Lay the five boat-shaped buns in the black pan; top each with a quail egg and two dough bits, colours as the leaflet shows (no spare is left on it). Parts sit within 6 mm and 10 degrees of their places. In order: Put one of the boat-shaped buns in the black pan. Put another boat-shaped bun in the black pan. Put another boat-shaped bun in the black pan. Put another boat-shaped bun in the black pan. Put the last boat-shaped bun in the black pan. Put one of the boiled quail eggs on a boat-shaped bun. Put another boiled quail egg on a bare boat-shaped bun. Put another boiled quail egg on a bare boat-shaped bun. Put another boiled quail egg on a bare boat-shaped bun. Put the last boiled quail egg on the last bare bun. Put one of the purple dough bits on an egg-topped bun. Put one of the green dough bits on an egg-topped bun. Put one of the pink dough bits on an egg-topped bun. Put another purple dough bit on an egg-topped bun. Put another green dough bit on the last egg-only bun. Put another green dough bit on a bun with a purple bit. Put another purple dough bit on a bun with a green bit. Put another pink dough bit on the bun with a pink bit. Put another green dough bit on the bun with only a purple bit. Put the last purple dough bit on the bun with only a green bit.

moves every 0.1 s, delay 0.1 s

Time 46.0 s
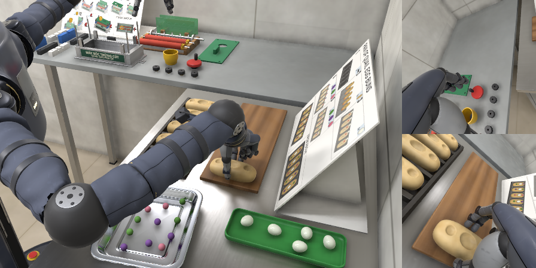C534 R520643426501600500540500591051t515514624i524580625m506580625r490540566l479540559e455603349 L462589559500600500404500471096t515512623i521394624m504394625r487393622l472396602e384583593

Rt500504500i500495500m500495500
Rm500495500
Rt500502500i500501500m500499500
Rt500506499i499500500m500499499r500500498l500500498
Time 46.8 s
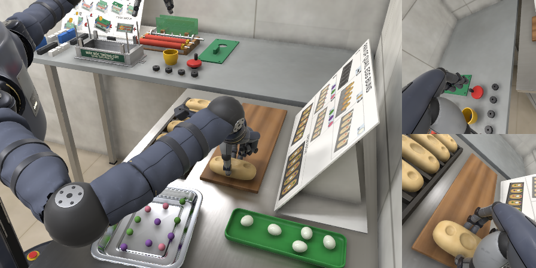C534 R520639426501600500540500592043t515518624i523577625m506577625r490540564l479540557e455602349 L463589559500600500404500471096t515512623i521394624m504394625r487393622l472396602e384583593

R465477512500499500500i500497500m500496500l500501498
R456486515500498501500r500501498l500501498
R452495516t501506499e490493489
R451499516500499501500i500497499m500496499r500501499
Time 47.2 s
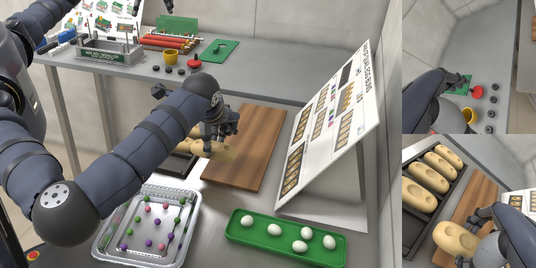C534 R506630431501600500539500592042t515518624i524575625m506575625r490540561l478540555e453599346 L462589559500600500404500471096t515512623i521394624m504394625r487393622l472396602e384583593

R451501516
R454503516500498500500
R463507513r500501499
R476512508500499501500
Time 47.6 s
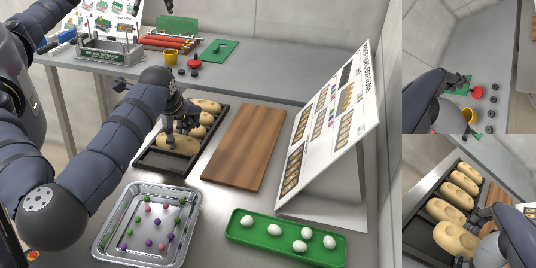C534 R485631439501600500537500593040t516519624i524574625m507575625r490541560l478541554e449598343 L462589559500600500404500471096t515512623i521394624m504394625r487393622l472396602e384583593

R488511504
R496505501
R499501500
hold
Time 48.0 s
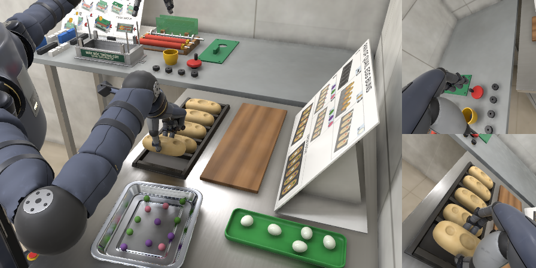C534 R478634441500600499537500593040t516519624i524574625m507574625r490542559l478541554e449599343 L462589559500600500404500471096t515512623i521394624m504394625r487393622l472396602e384583593

hold
R501511500501500500500
R501522500501499500500
R501523500
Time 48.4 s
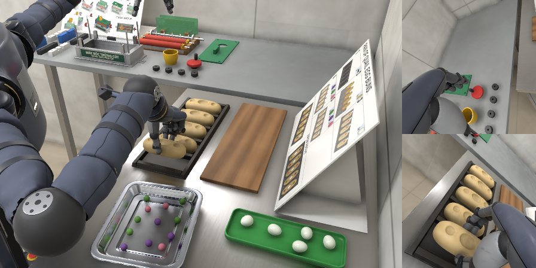C534 R478638441500600500536500593040t516520624i524574625m507574625r490542559l478541554e448599342 L462589559500600500404500471096t515512623i521394624m504394625r487393622l472396602e384583593

R501518500
R500511500
hold
hold
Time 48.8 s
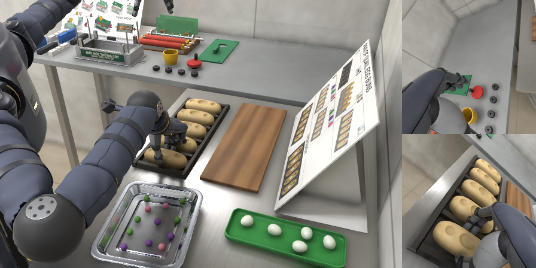C534 R478645441500600500536500593039t516520624i524574625m507574625r490542559l478541554e448602342 L462589559500600500404500471096t515512623i521394624m504394625r487393622l472396602e384583593

hold
Rt500503500i500499500m500499500
Rt500499500i500500501m500499500
Rt500498500i500502500m500502500
Rt500497500i500503500m500503500
Rt500496500i500504500m500504500
Ri500502500m500503500
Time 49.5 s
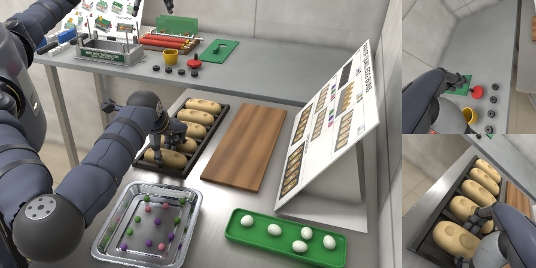C534 R478644441500600500536500593044t515517624i524576625m507576625r490542559l478541554e448602342 L462589559500600500404500471096t515512623i521394624m504394625r487393622l472396602e384583593

Ri500502500m500503500r500500502l500500501
Rl500500502
hold
Ri500501500r500500502l500500502
R500494500
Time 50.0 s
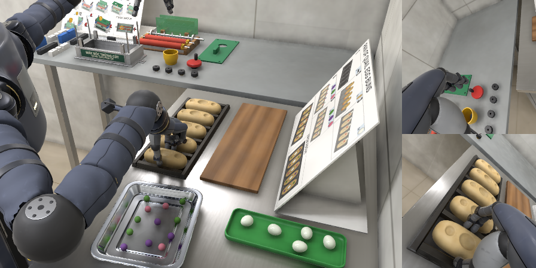C534 R478644441500600500536500593050t515514624i524579625m507580625r490542561l478541556e448602342 L462589559500600500404500471096t515512623i521394624m504394625r487393622l472396602e384583593

R501485499r500500502l500500502
R506476493500503500500r500500502
R514472482500509500500
R521475472500513500500r500500502
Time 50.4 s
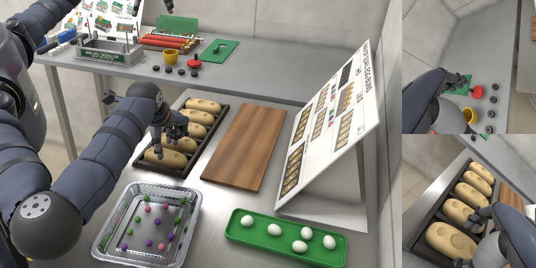C534 R480637439500600501539500592050t515514624i524579625m507580625r490542564l478541558e447600341 L462589559500600500404500471096t515512623i521394624m504394625r487393622l472396602e384583593

R527483464500514500500r500499501l501499501
R530490460500514500500r500499501
R531495459499515500500r500499501
R532498460499515500500l500499501
